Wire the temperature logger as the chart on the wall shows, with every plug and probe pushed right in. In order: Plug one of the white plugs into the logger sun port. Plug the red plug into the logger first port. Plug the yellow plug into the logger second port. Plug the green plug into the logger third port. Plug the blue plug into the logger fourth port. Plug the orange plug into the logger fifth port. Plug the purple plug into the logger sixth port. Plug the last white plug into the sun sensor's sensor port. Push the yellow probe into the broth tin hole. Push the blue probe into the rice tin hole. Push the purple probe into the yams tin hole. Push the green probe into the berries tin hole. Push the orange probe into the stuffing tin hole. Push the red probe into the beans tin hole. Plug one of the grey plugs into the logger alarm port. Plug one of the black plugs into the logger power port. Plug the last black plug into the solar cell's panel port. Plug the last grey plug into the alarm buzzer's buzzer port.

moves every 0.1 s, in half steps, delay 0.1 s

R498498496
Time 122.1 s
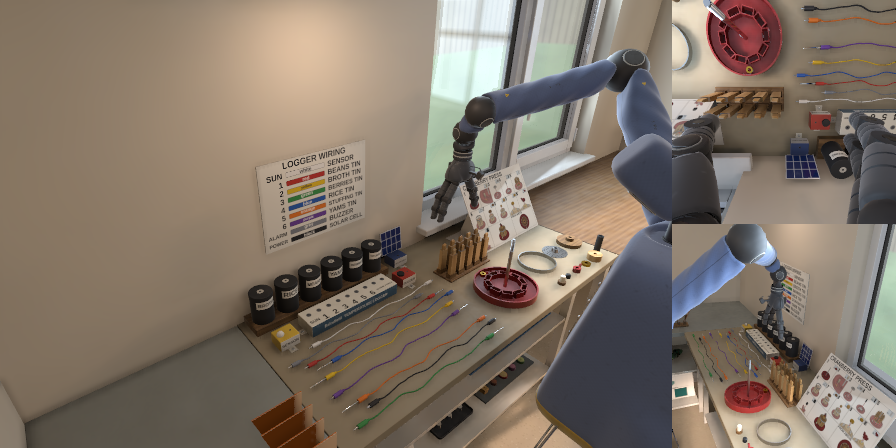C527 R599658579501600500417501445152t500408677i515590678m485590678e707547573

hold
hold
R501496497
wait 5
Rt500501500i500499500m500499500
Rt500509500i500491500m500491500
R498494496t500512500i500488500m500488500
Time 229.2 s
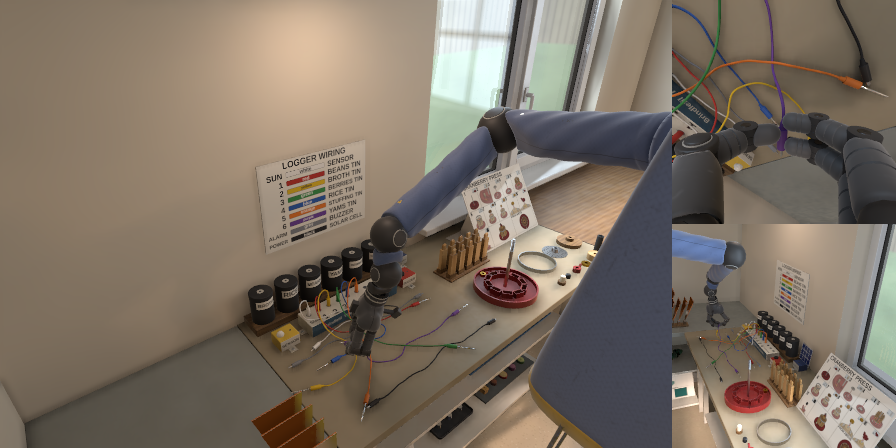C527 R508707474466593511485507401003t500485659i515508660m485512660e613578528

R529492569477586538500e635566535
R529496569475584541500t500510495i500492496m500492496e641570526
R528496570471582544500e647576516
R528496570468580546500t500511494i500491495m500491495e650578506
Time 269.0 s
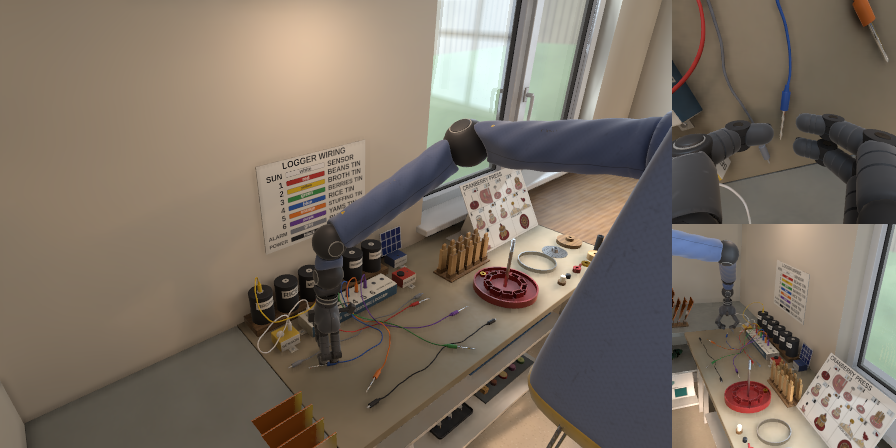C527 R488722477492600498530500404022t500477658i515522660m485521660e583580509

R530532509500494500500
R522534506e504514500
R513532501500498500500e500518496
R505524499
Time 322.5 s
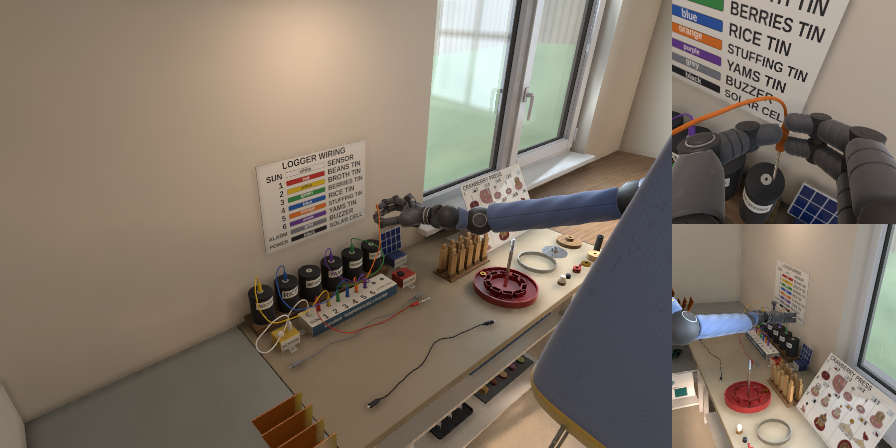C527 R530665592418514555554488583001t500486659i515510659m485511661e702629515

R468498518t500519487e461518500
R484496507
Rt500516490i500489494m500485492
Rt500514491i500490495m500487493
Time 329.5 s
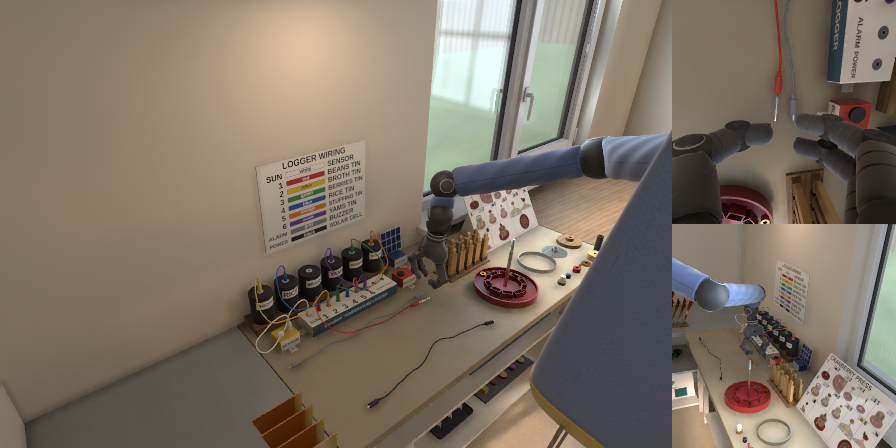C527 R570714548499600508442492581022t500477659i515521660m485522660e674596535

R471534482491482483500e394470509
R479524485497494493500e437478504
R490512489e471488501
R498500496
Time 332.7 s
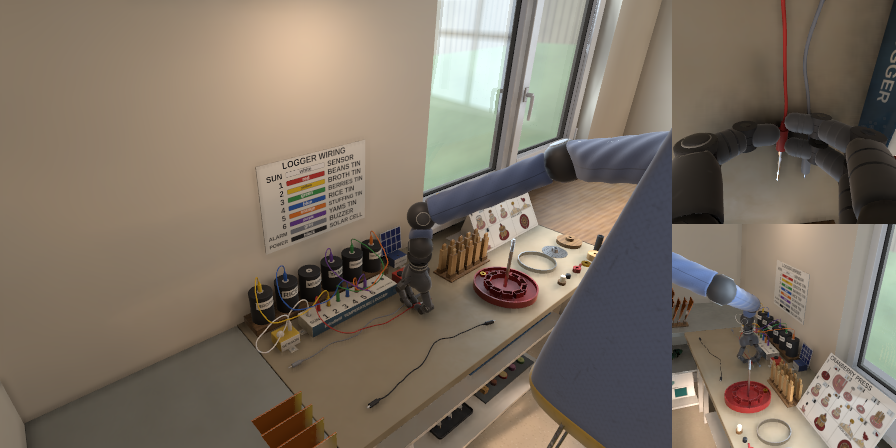C527 R561733541501599513443490582004t500484658i515510660m485512660e658600533

hold
hold
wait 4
R499496497
hold
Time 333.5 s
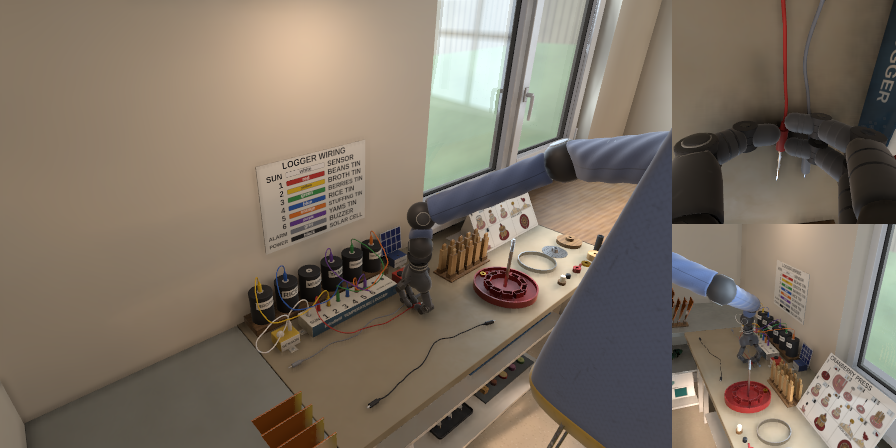C527 R561733541501599513443490582004t500484658i515510660m485511660e658600533

R498486496e493492503
R493474496t500503499i500497499
R491454495
R490438494502502501500t500504498m500496498
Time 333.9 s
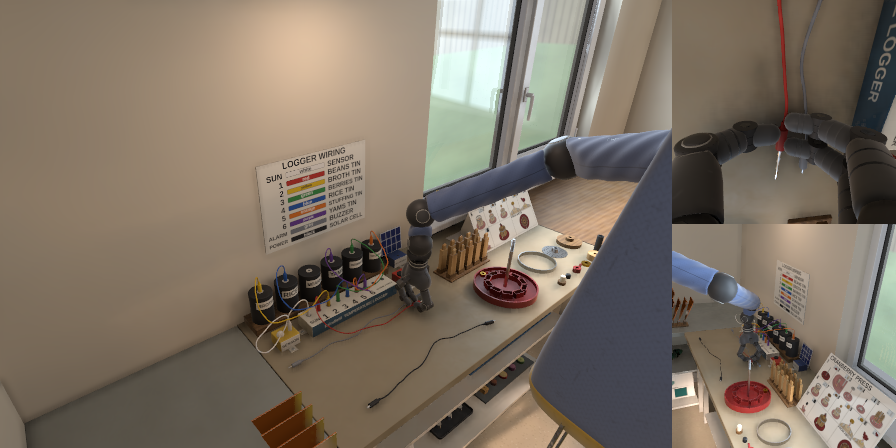C527 R560728541501599513443489582003t500484658i515510660m485511660e658597534

R486414492507508509500t500505498i500497499e519464511
R483400490511516516500i500496498m500495498e538458514
R484392488516518524500t500506497e558464512
R484392488519514530500i500495498m500494498e568468508
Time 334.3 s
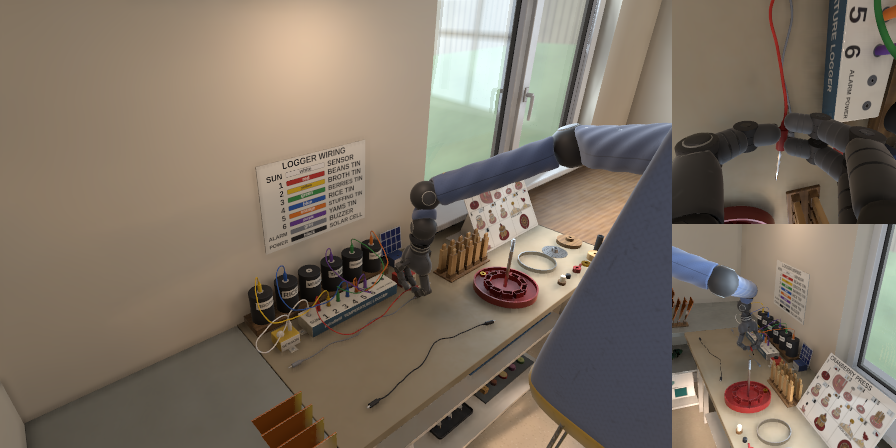C527 R557708540491597522453476585003t500485659i515509660m485511660e666589537

R481392489521506531500t500507496m500493497e567468505
R474396489522502530500e556474503
R456406492522502530500t500508496i500494497m500492496e532482501
R435420496521506531500
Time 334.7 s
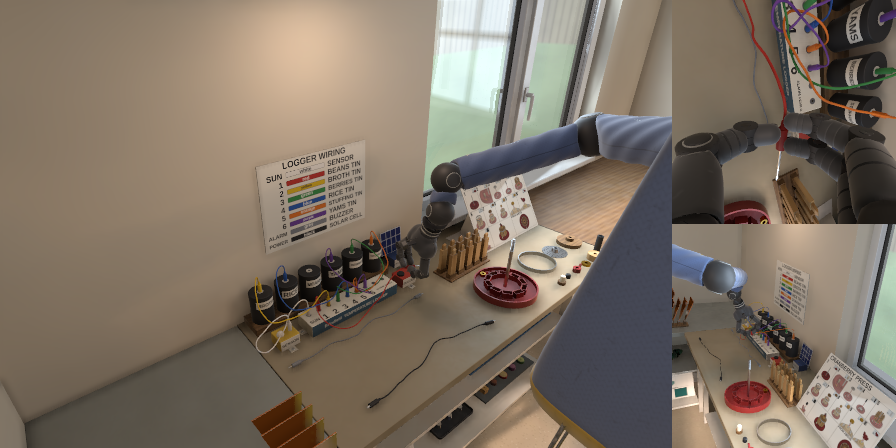C527 R550686538471588537465454581002t500485659i515509660m485511661e676582538

R416440501518512536500t500509495i500493496
R405462503512520542500e495536492
R397472504505528550500t500510494i500493496m500491495e493552489
R397478504499534556500e493564484
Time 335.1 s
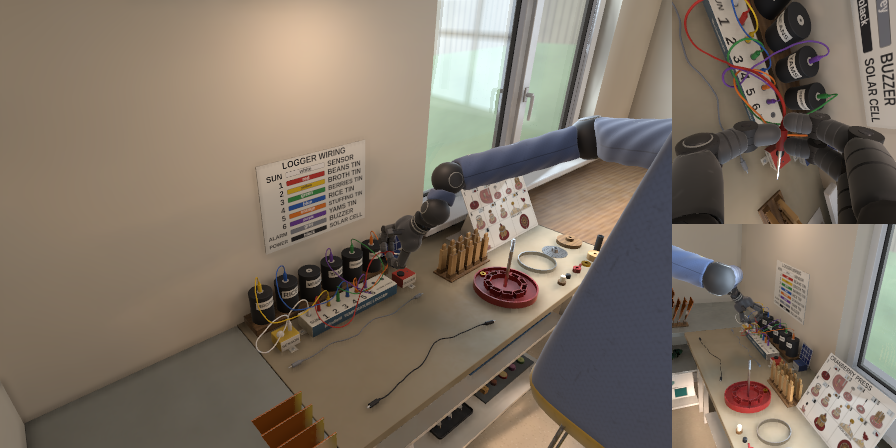C527 R530676540453573550493440580002t500485659i515508660m485511661e673588537

R408482505497534556500t500511494i500492496m500490495e500570481
R416482503495530555500e503576476
R421486504494524552500t500512493i500491495m500489494
R421486506495520551500
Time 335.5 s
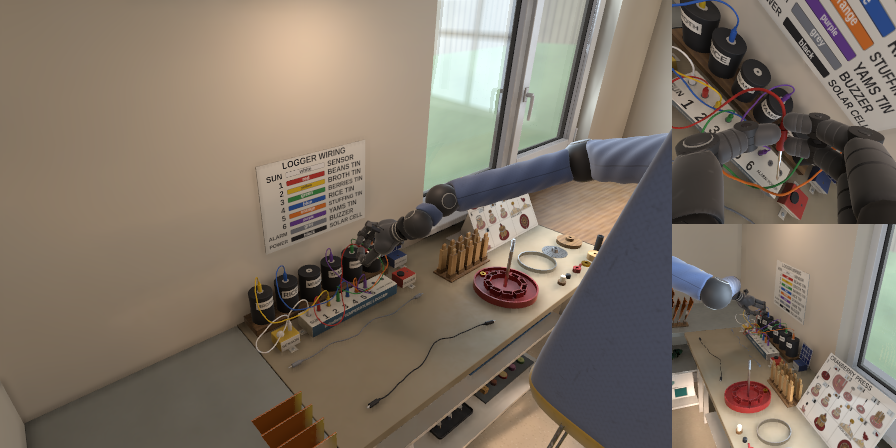C527 R511672541442556559533450580002t500485659i515508660m485511661e670603532

R420484505498518550500t500513492i500490494m500488493e448508497
R414486504499514548500e425502497
R407484507501510549500t500514491m500487493e409508492
R403486514502508550500e401520482
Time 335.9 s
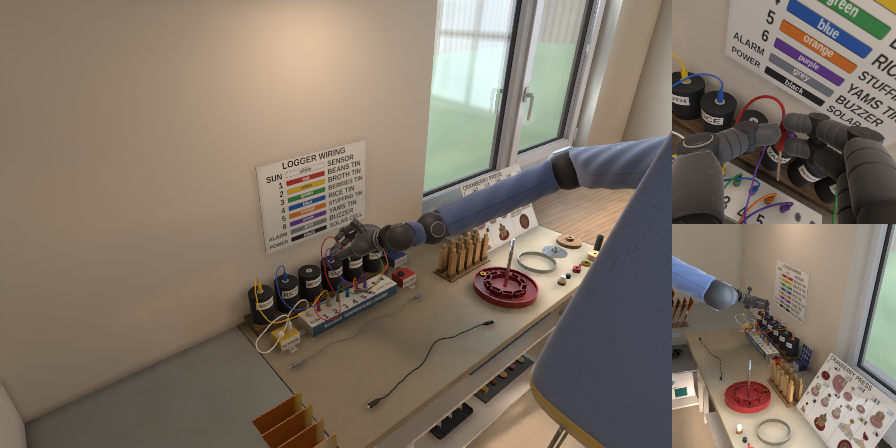C527 R492668543433536565557469576002t500485659i515508660m485511661e655606531

R401486525504508551500t500515491i500489494e396534470
R413490532503506549500e408544463
R432494536501504545500t500516490i500488493m500486492e431558459
R454498533502502532500e462566458
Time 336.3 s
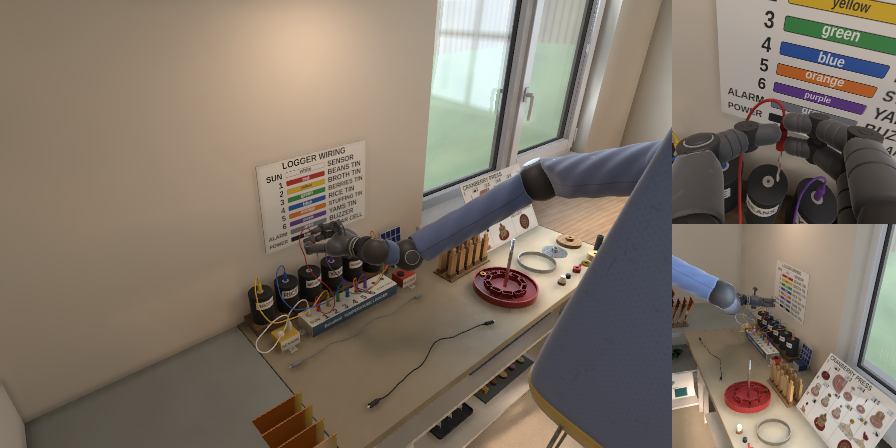C527 R473666551427513568567491574001t500485659i515508660m485511661e637614524

R470500526502500515500t500517489i500487492m500485491e481550470
R482500515
R491500504
Rt500518488i500486491m500484490
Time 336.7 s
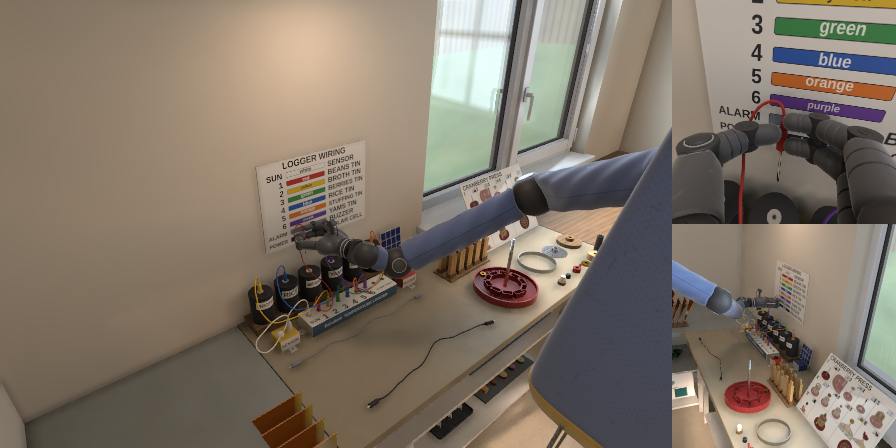C527 R468666555427507568567495574001t500485659i515508660m485511661e635620521

R499498497
hold
R506506494501502503500t500519487i500485491m500483490
R517522487502502508500
R521536485502500508500e500530484
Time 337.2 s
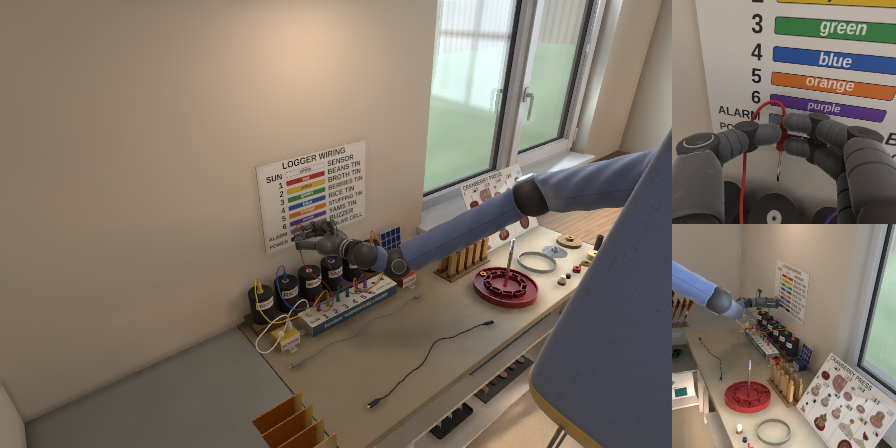C527 R469667554427506568568496573001t500485659i515508660m485511661e635623519

R516546484e496528484
R510544487e494526483
R505540491502500501500e492526481
R501530498e492520486
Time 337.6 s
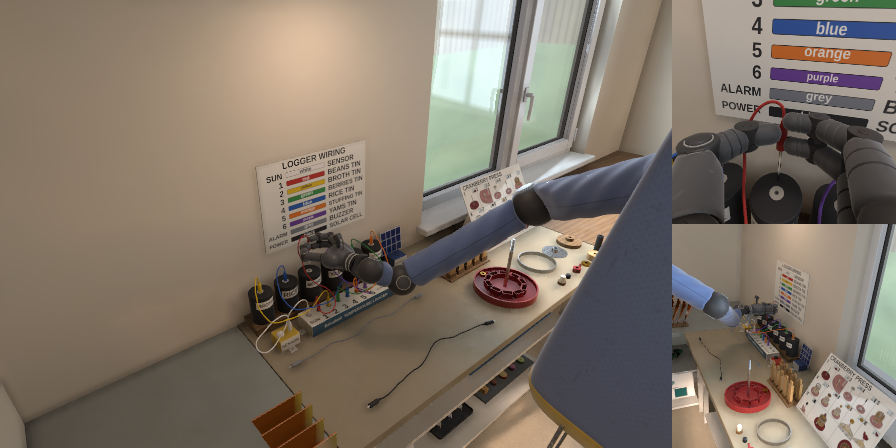C527 R472677552427503568568497573001t500485659i515508660m485511661e634628516

R498518499e492512490
R495508501
R495506501
R495506501
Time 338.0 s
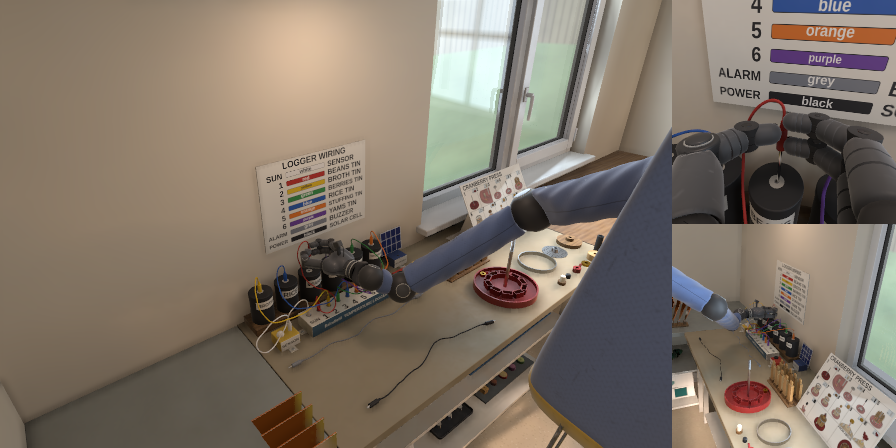C527 R472681553427503568568497573001t500485659i515508660m485511661e633630514

R495504501
R497506498
R500512496
R502518497
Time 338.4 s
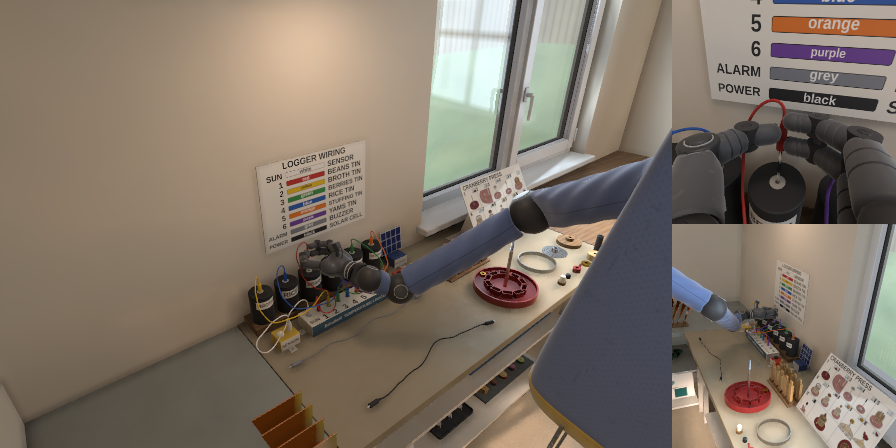C527 R471683553427503568568497573001t500485659i515508660m485511661e632631513

R502526497e492512490
R502532497e489514487
R501534498e489518484
R502536497e492524479
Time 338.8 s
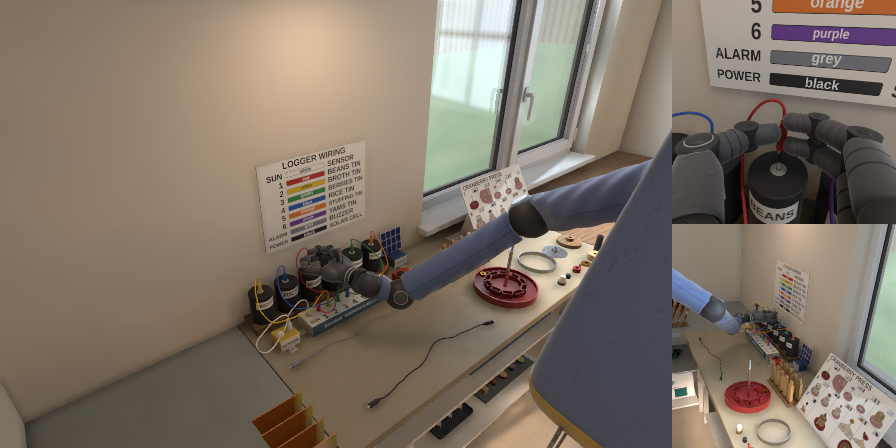C527 R471689553427502568568498573001t500485659i515508660m485510661e630634511

R502538497e497530477
R501530498e499530478
R502520497e504526481
R502510497e504518486
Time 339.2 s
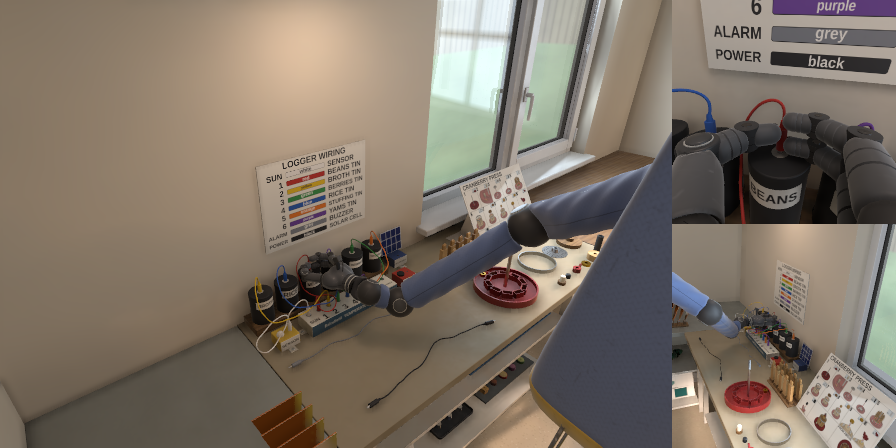C527 R471695553427502568568498573001t500485659i515508660m485510661e631639507

R502508497
hold
hold
R501502498
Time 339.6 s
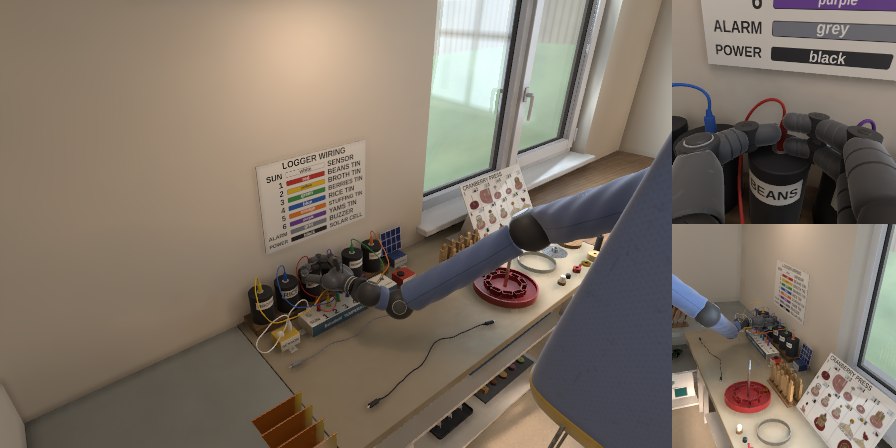C527 R471695553427503568568497573001t500485659i515508660m485510661e631640506

R499498497t500512492i500493494m500490493
Rt500500497i500505498m500503497
R502498497502500501500t500492500i500513500m500510499
R511496490t500491500i500514500m500511499
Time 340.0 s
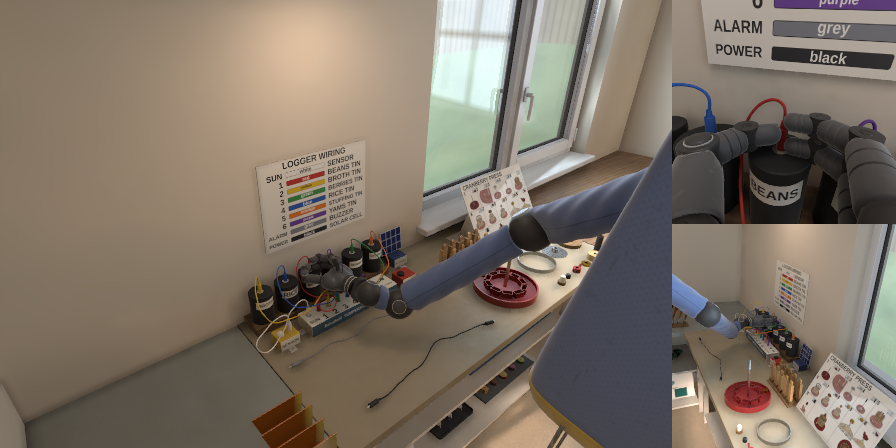C527 R471695553427503568568497573006t500484658i515512659m485513659e631640506

R519496484t500491501m500512501
R531494472t500497500i500504501m500509501e522504506
R538494460m500504501e528504508
R551492447m500499500e538506507
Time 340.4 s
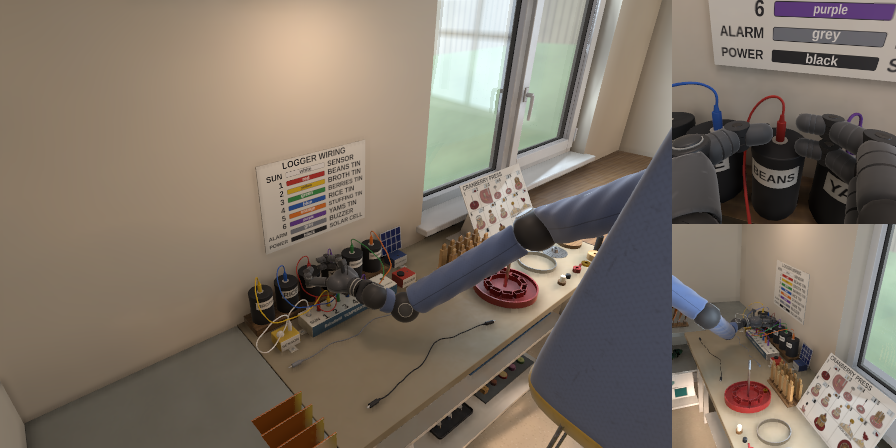C527 R477695547427503568568497573024t500476659i515522660m485525660e636641508

R560492438m500497500e546510504
R566492432e548512501
R566494432e545514499
R566492432e542514497
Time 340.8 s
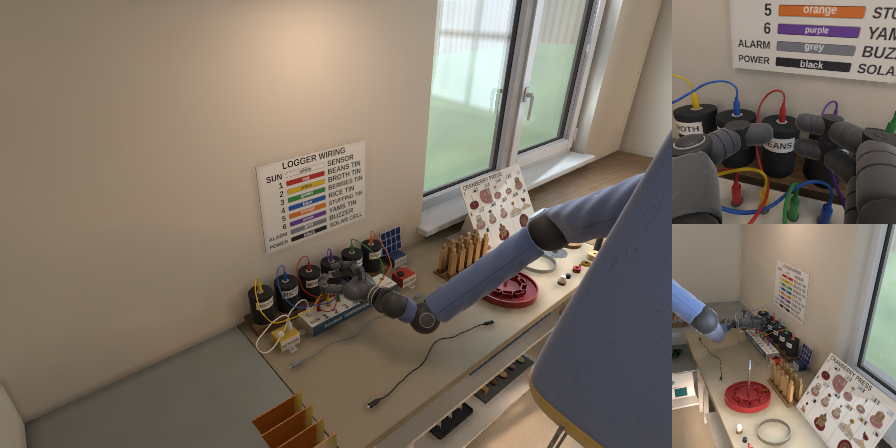C527 R492694534427503568568497573023t500477659i515522661m485522660e647642509

R563494430500502500500e541516494
R561492429494502494500e545508499
R561492429490500485500e549496508
R565490434494498468500e554478523
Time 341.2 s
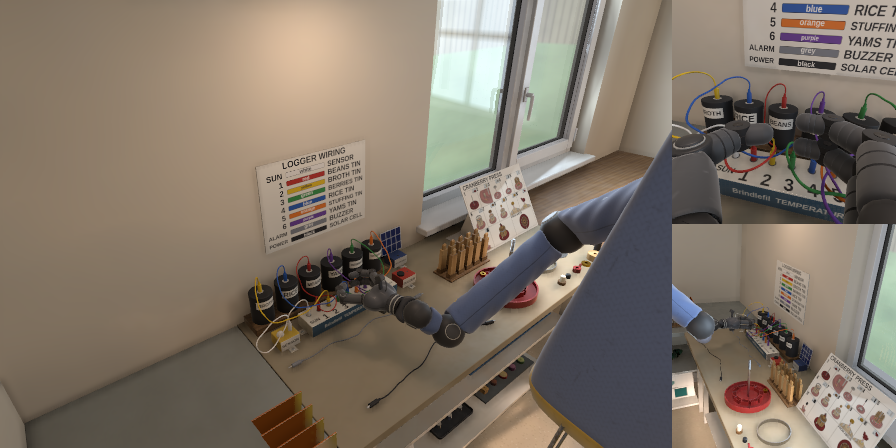C527 R506693519427511568568496573022t500477659i515522661m485522660e658643510

R567494442498496450500e552460534
R571498471500492442500e563436547
R572502497501488440500e576418555
R558504516499488451500e579424547
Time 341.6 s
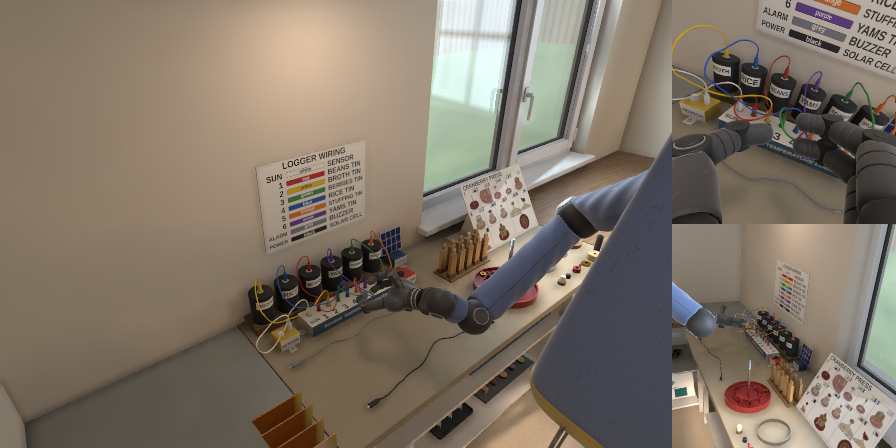C527 R522694512434539564557471577022t500477659i515522661m485522660e670632518

R539504524499488462500e575442531
R529502525498488468500e577470511
R528502524497490470500e580492495
R531504526497488470500e572500489
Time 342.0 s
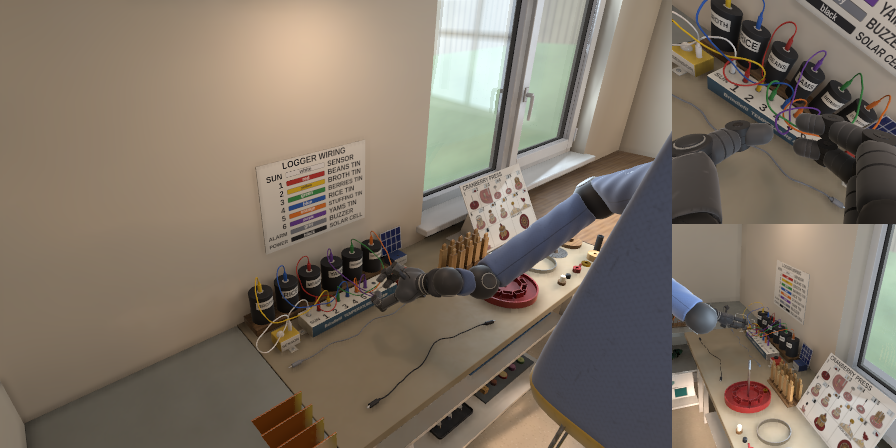C527 R529696518440554559543459581022t500477659i515522661m485522660e684624522

R528502526499486471500e560502489
R527504525499484471500e545508487
R527504525499484471500e530508490
R526504527499486471500e513506494
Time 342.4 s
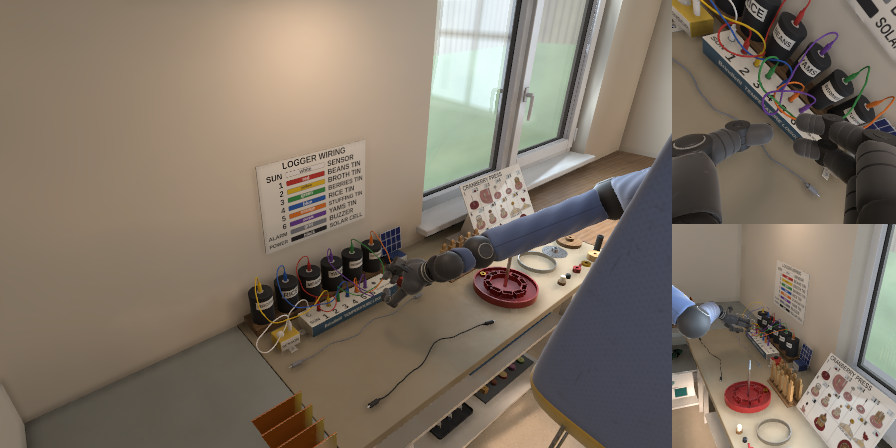C527 R536697524447566554524451584022t500477659i515522661m485522660e693624520

R527506528498484468500
R530504532498478464500e488486512
R535504535498474461500
R537506539497472458500
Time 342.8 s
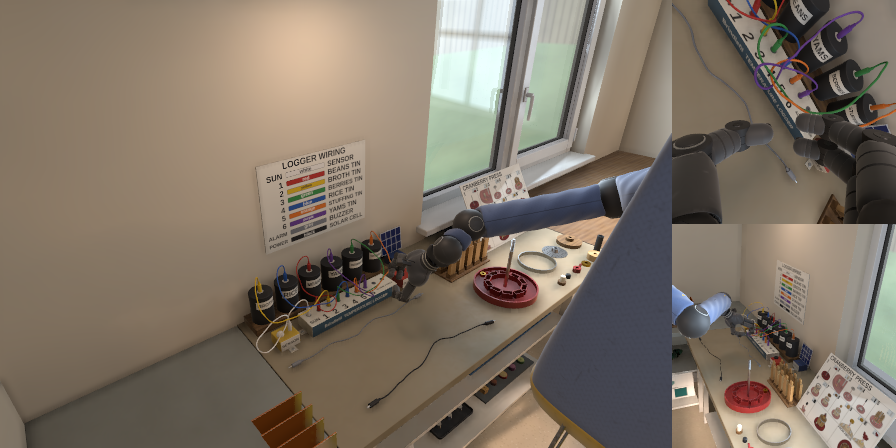C527 R543699531456577546498448586022t500477659i515522661m485522660e692622522

R544510547489472456500e461454530
R553510560482474452500e453444535
R560514564478476452500e448446532
R559520561475476452500e445450530
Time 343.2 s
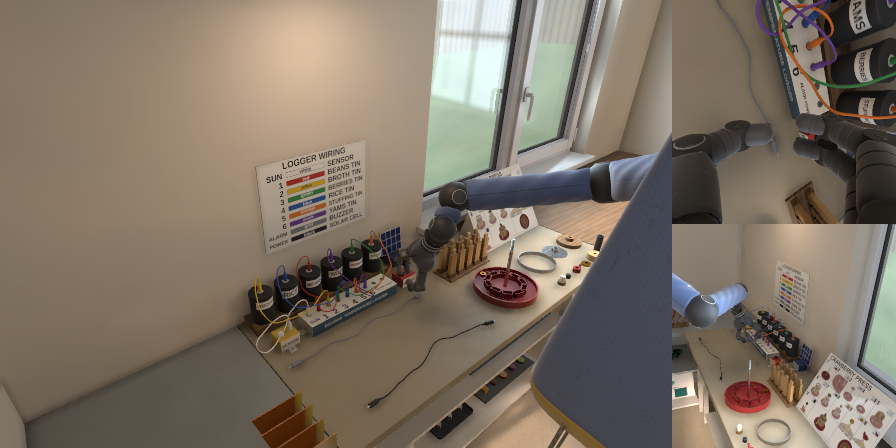C527 R555703543475592530466463586022t500477659i515522661m485522660e685612528

R554530558474472454500e433434534
R547542554474466458500e420418536
R537548543478464466500e417424529
R527548533483464474500e420442520
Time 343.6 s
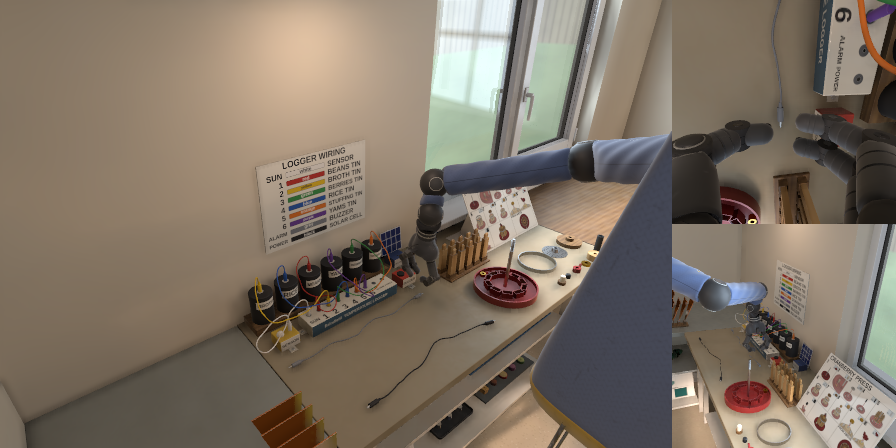C527 R567713554499600510439492579022t500477659i515522661m485522660e671597535

R520540521490476485500e448474509
R513528513497492493500e477500500
R510516503
R503504499
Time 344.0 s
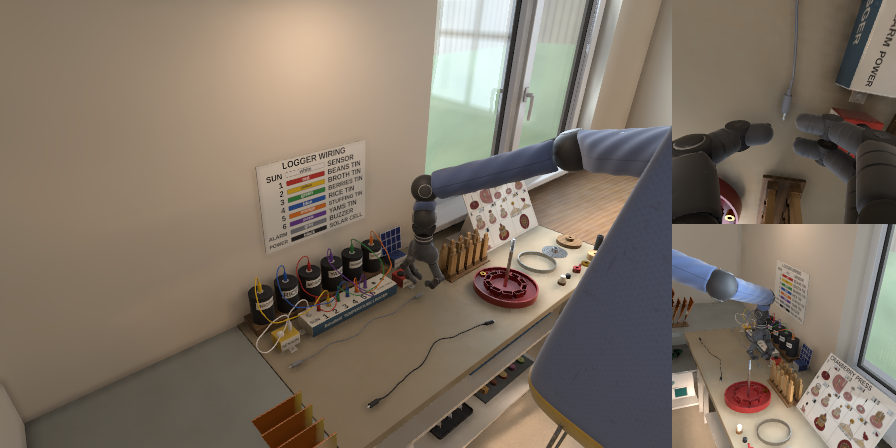C527 R570720557506600505430500572022t500477659i515522661m485522660e665594536

hold
hold
hold
hold
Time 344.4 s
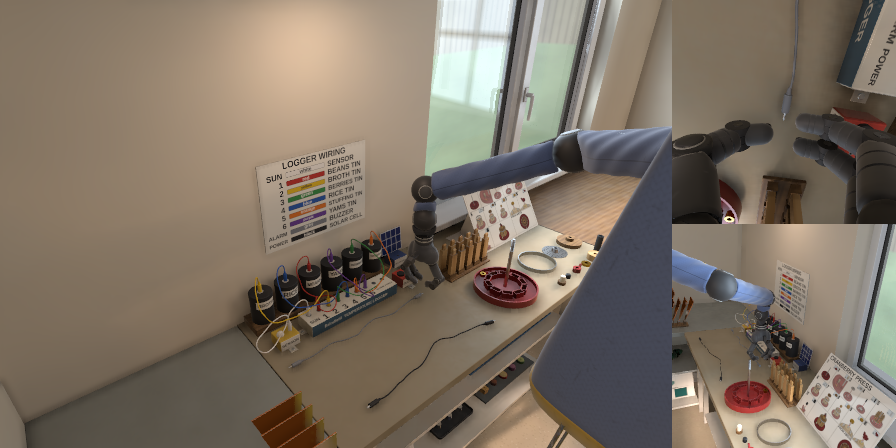C527 R570720558506600505431500572022t500477659i515522661m485522660e664594536

R489510491
R480524483502500501500
R477530479509502508500
R481528481515504514500
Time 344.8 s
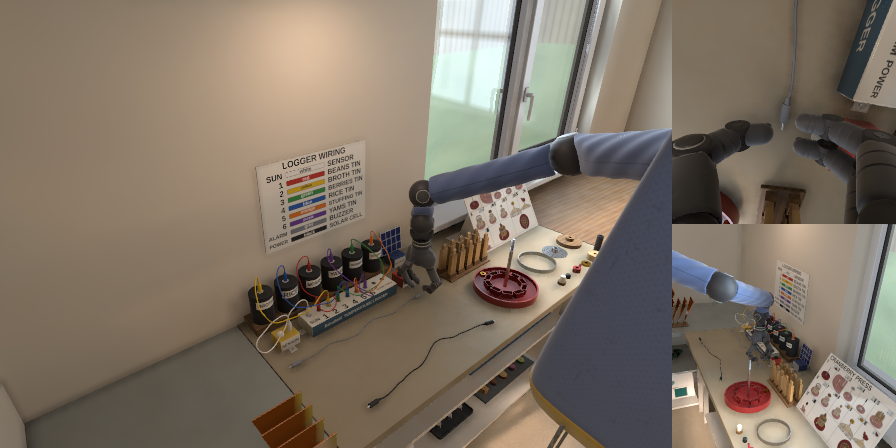C527 R567725555504600508431497572022t500477659i515522661m485522660e663597534

R488530486512504512500
R493530489
R494524494
R498518496
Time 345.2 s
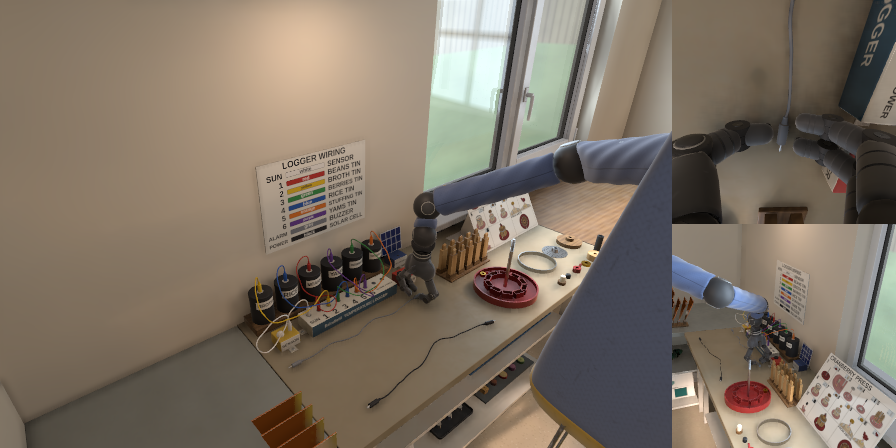C527 R565732553499599513433490573022t500477659i515522661m485522660e665602533

R499508497
hold
Rt500504501i500494500m500495500
hold
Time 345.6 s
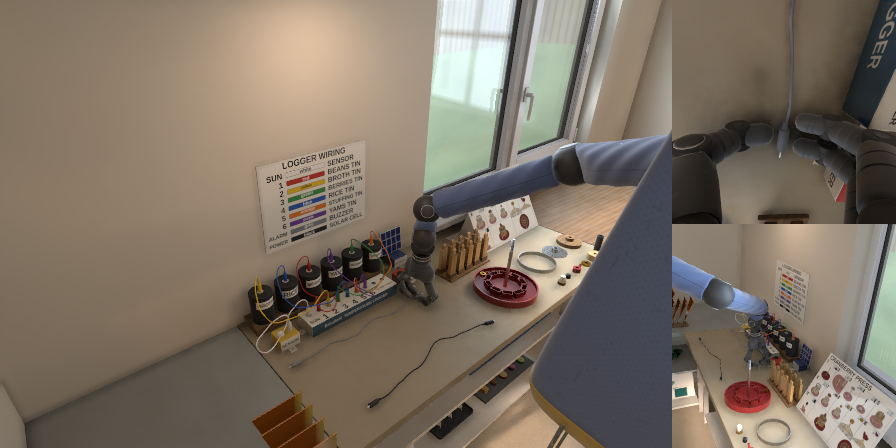C527 R565733553499599513433490573020t500478658i515521661m485521660e665603533

Rm500495500
Rt500503500i500494499m500495500
Ri500494500m500495500
Rt500503501m500495500
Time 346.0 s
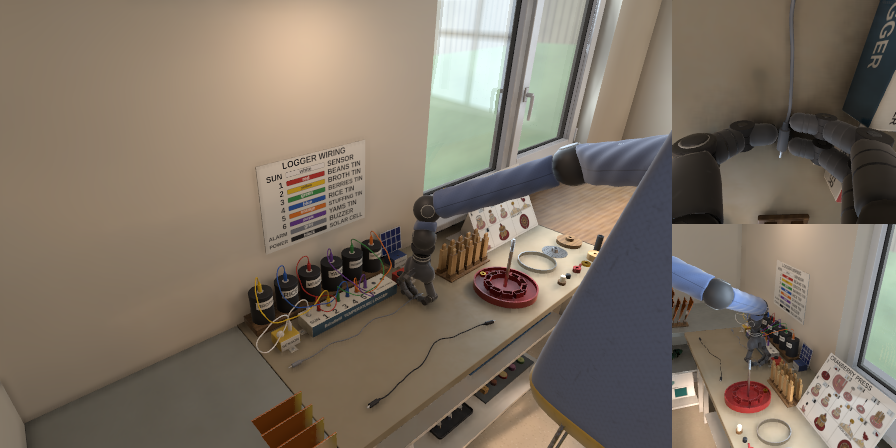C527 R565733553499599513433490573009t500482658i515513660m485514660e665603533

Rt500503501i500495500m500495500
Rt500499501i500494500m500495500
Rm500500499
Rt500502499i500498498m500498498
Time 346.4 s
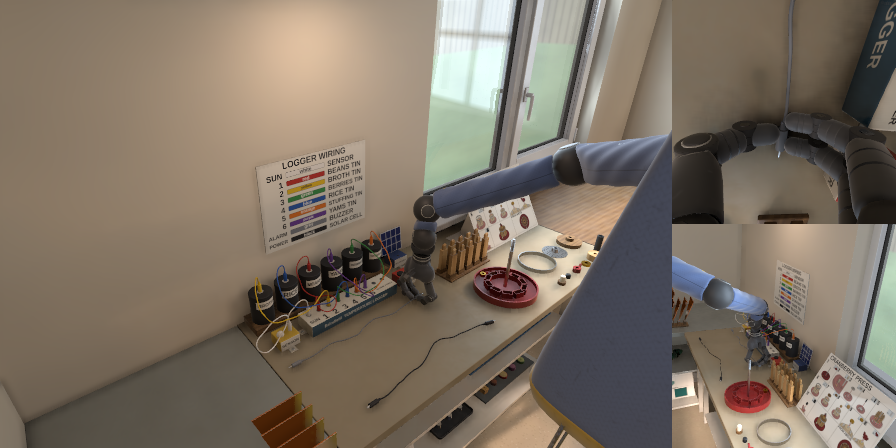C527 R565733554499599513433490573005t500482659i515509661m485511661e665603533

Rt500505498i500498498m500497498
Ri500498498
hold
hold
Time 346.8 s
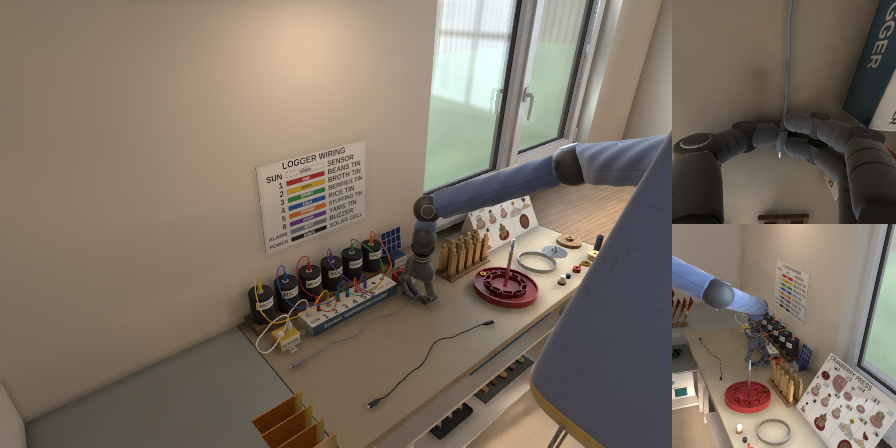C527 R565733553499599513433490573004t500484658i515509660m485511660e665603533

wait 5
R499496497
hold
R499494497
R496486495e493490503
R494476494
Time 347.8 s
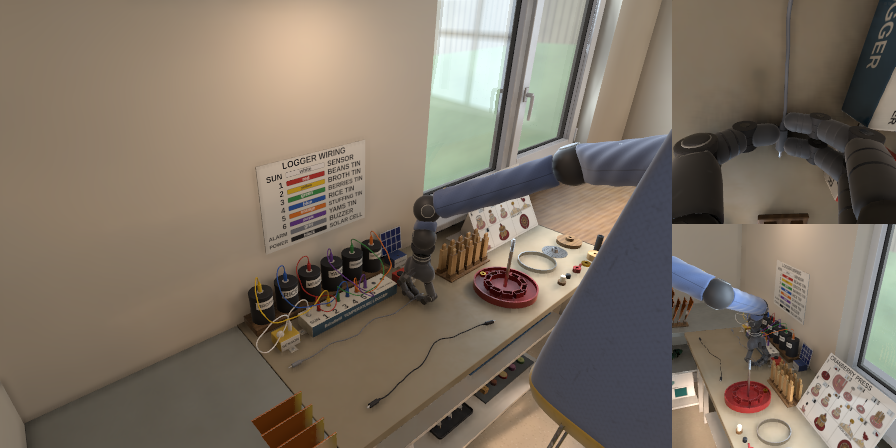C527 R564732553499599513433490573003t500484658i515509660m485511660e665602533

R492466490
R492460490502502501500
R492456490503512511500t500505498i500496498m500496498
R493456491505524522500m500495498
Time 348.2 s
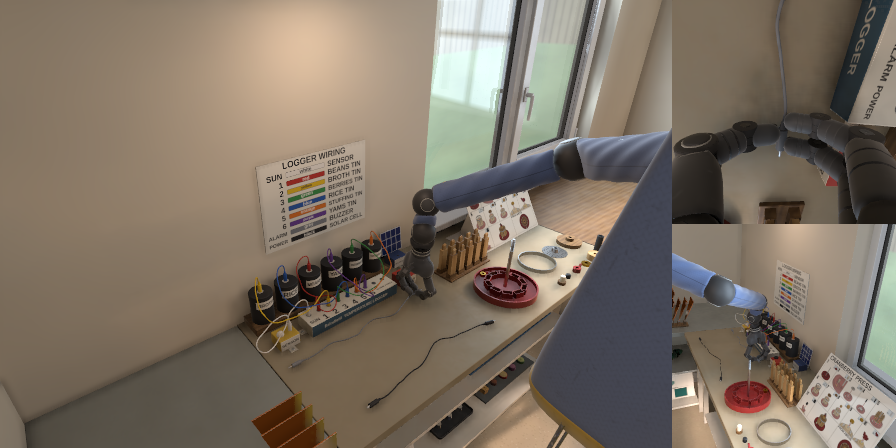C527 R563724552496599514436486575003t500484658i515509660m485511660e667599534

R496458491508530533500t500506497i500495497
R495460490510530541500m500494497
R495460490510530550500t500507497i500494497e628518477
R492458490509530555500t500507496m500493497e633522468
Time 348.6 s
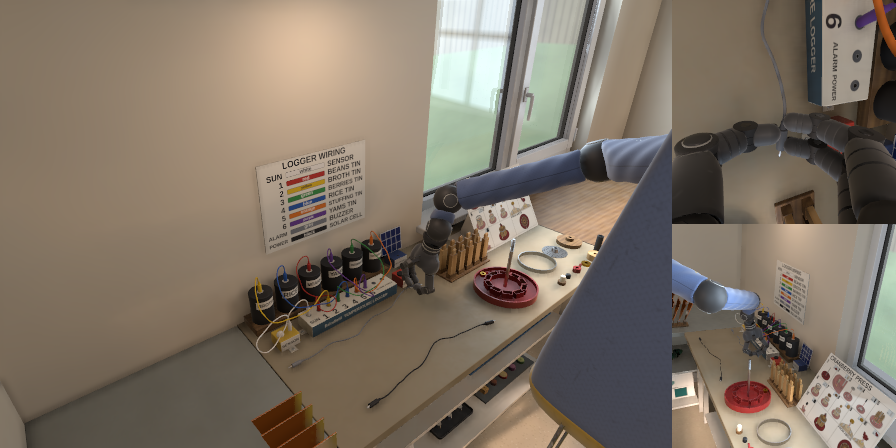C527 R561716550472593524461466586003t500484659i515509660m485511660e689601532

R492460490507530558500e630530459
R489464491504528559500t500508495i500493496m500492496e619536453
R487466494503524560500e604538451
R481468496502522562500t500510495i500493496m500491496
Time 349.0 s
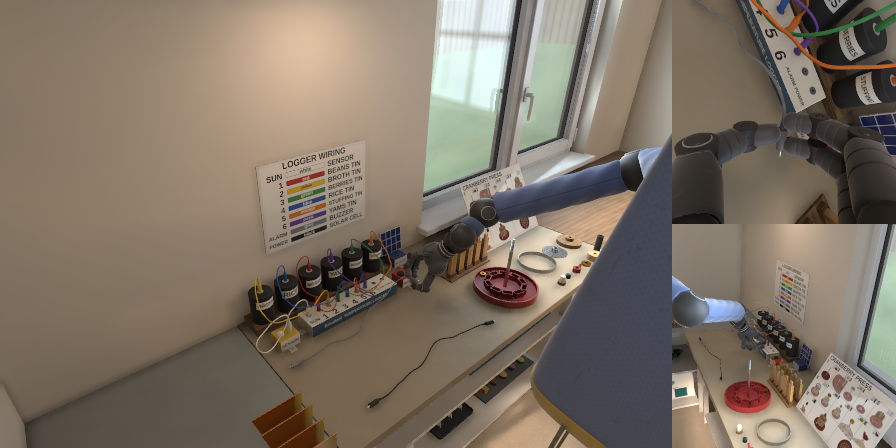C527 R557708549444575535497455589002t500484659i515508660m485511661e712607523

R477472500500520563500
R473478502499518564500
R470490508497516563500t500511493i500491495m500490494e516574454
R468498511497514563500e492582455
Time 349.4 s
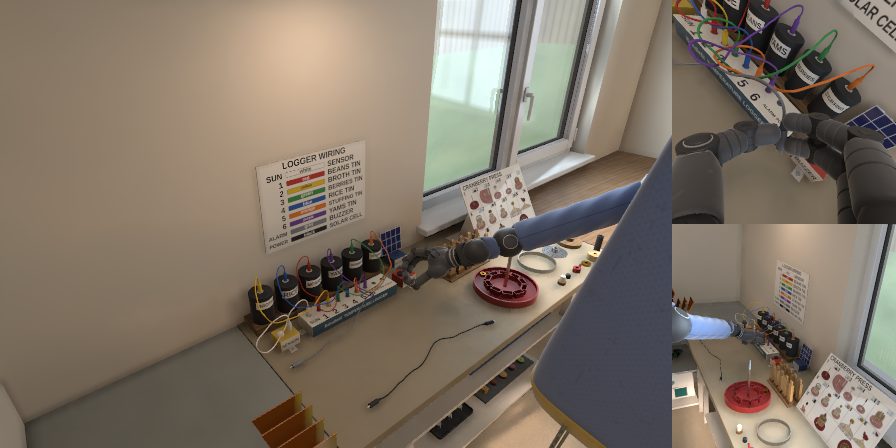C527 R551703550423547543528464589002t500485659i515508660m485511661e720620514

R467506513495510562500e477588453
R467514513492508560500t500513493i500490495m500489494e465592453
R468516514490506552500e455584459
R468518514489504542500t500514492i500489494m500488493e451572466
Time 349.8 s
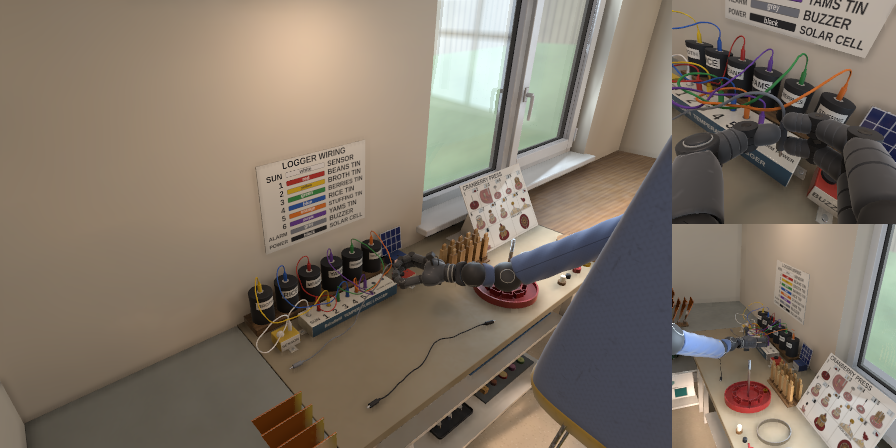C527 R543704554412516546544487589002t500485659i515508660m485511661e714637505

R468516514493504524500
R472514509498502508500t500515491i500488493m500487493
R484504504
R496500500t500516490m500486492
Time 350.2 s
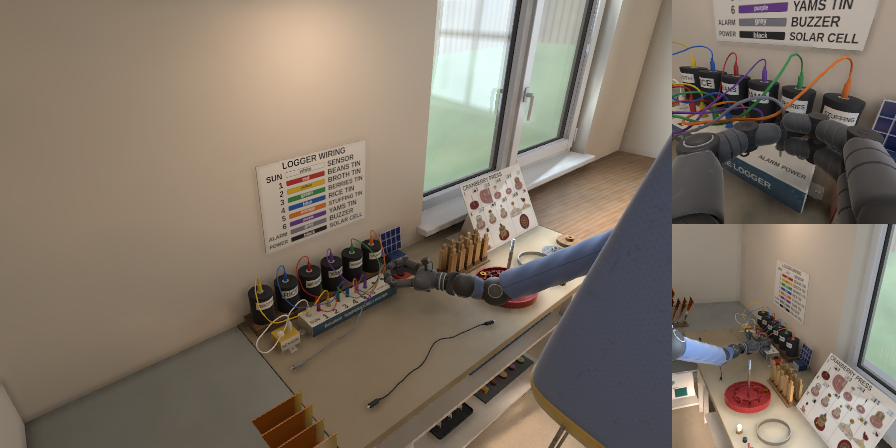C527 R537707557412509546546495589002t500485659i515508661m485511661e707644503

hold
Rt500517489i500487492m500485491
R497498498
R485502505i500486492m500484491
R475504511t500518488i500485491
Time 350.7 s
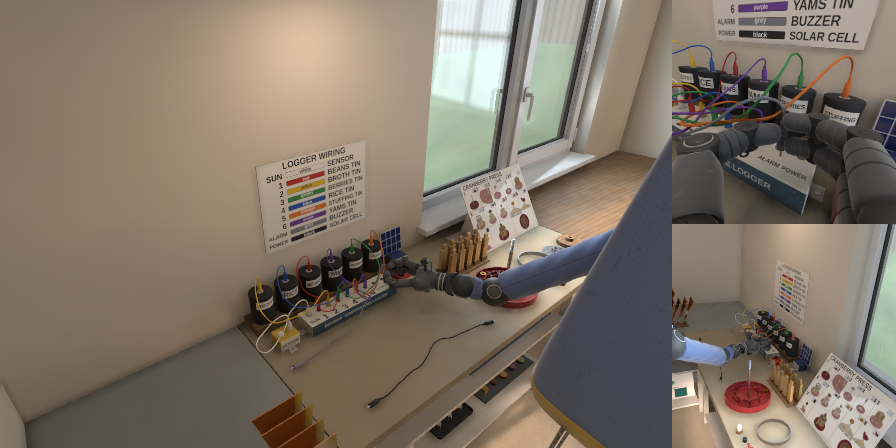C527 R537707557412509546546495589002t500485660i515508661m485511661e705644503

R469504512
R469502512t500519487m500483490
R473500514e468504506
R476498509t500520487i500484490m500482490e473502507
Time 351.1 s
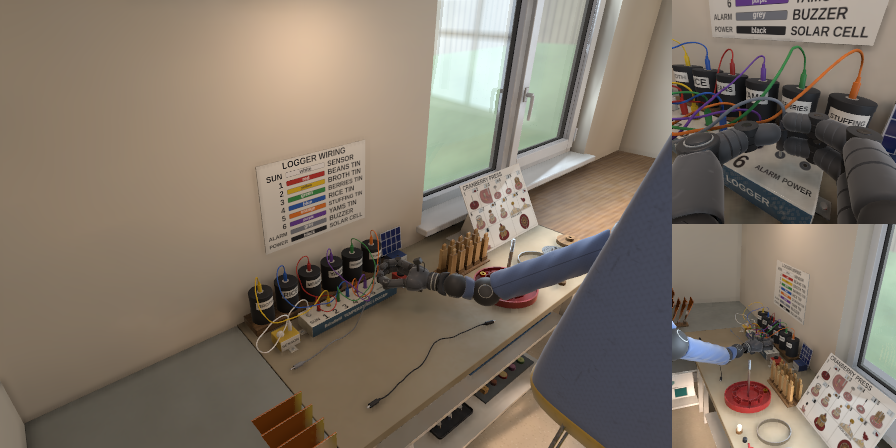C527 R531709560412508546546495589002t500485660i515508661m485511661e699646503

R485496505e484502504
R496498500e493502500
Re497500501
hold
